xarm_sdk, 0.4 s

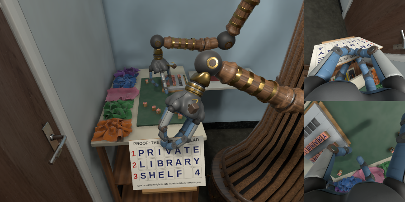R 630 -284 872, -2 -1 -100, 96 28 -2, 28, tips 0 -24 179, 145 0 158, 0 24 179, -146 0 158. L 588 402 1028, 48 44 -76, 58 49 65, 4, tips 0 12 175, 11 0 175, 0 -12 176, -11 -1 176. Base. Camera 575 835 1484, 9 -83 -55, -100 -6 -8
right.set_servo_cartesian([629.5, -283.9, 872.4, -179.0, 0.4, 106.0])
right.set_gripper_position(122)
right.move_thumb(0.0, -23.7, 178.9)
right.move_index(145.4, 0.0, 157.7)
right.move_middle(-0.1, 23.9, 178.5)
right.move_ring(-145.9, 0.0, 157.8)
left.set_servo_cartesian([587.7, 401.9, 1028.3, 139.7, -1.1, 131.0])
left.set_gripper_position(17)
left.move_thumb(0.0, 11.7, 175.5)
left.move_index(11.0, 0.0, 175.4)
left.move_middle(-0.3, -11.8, 175.7)
left.move_ring(-10.9, -0.7, 175.6)
base.move(0.0, 0.0, 0.0)

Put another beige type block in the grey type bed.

right.set_servo_cartesian([695.0, -196.7, 864.4, -179.8, 0.3, 112.6])
right.set_gripper_position(125)
right.move_thumb(0.0, -23.2, 179.1)
right.move_index(145.5, 0.0, 157.5)
right.move_middle(-0.1, 24.1, 178.5)
right.move_ring(-145.1, 0.0, 158.1)
left.set_servo_cartesian([587.5, 402.0, 1028.7, 139.6, -1.2, 130.9])
left.set_gripper_position(0)
left.move_thumb(-5.0, -9.2, 159.7)
left.move_index(-23.9, -18.9, 144.4)
left.move_middle(16.7, 26.3, 141.6)
left.move_ring(22.1, 14.3, 147.6)
base.move(0.1, -0.1, 0.0)
